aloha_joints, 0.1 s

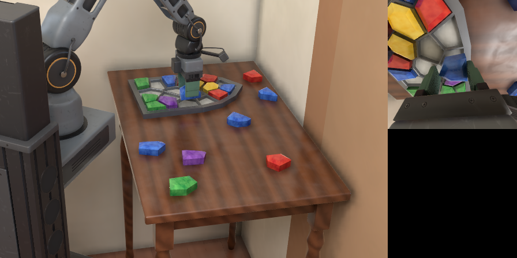R joints 30 30 112 -1 37 21, 427 -210 842, 0 -1 -100, -76 -65 1, 56. Torso joints 460. Base. Camera -1126 -833 1680, 81 31 -50, 38 -93 3
[0.516, 0.529, 1.961, -0.013, 0.647, 0.360, 0.60, 0.460, 0.000, 0.000, 0.000]

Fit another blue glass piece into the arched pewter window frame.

[0.511, 0.536, 1.962, -0.012, 0.637, 0.392, 0.52, 0.460, 0.000, 0.000, 0.000]
